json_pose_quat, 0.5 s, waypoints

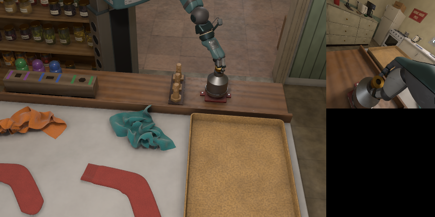R 794 12 169, 6 20 -98, 96 -28 0, 25, tips 15 20 124, 14 74 125, 7 45 63. Base. Camera 1662 -960 1163, -57 43 -70, 60 80 0
{"arm": {"position": [0.794, 0.012, 0.169], "rotation": [0.063, -0.797, -0.595, -0.083], "gripper": 0.025, "thumb": [0.015, 0.020, 0.124], "index": [0.014, 0.074, 0.125], "middle": [0.007, 0.045, 0.063]}, "base": [0.000, 0.000, 0.000]}

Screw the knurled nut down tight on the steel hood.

{"arm": {"position": [0.794, 0.012, 0.170], "gripper": 0.051, "thumb": [0.015, 0.001, 0.124], "index": [0.015, 0.093, 0.125], "middle": [0.007, 0.043, 0.074]}}
